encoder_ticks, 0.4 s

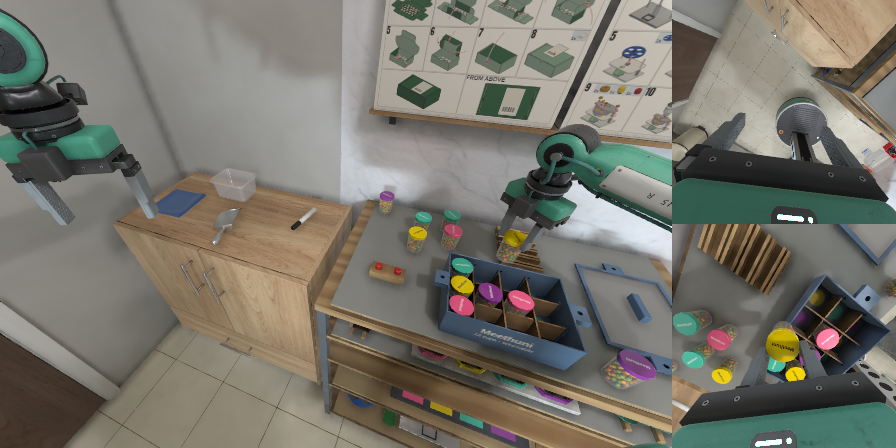R joints 89 76 -81 106 -89 97 -76, 518 -467 173, 1 -1 -100, -96 -28 -1, 45. L joints 129 55 -106 110 116 -98 53, 501 284 333, 0 0 -100, 0 -100 0, 110. Torso joints 621. Base. Camera 139 -12 573, 76 -10 -64, -14 -99 0
3062,2913,1125,3259,1040,3154,1182,45,3517,2673,840,3294,3369,932,2654,110,621,0,0,2048

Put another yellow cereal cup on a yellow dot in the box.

3041,3053,1136,3316,1049,3146,1100,42,3516,2672,839,3292,3368,932,2653,110,621,0,0,2048
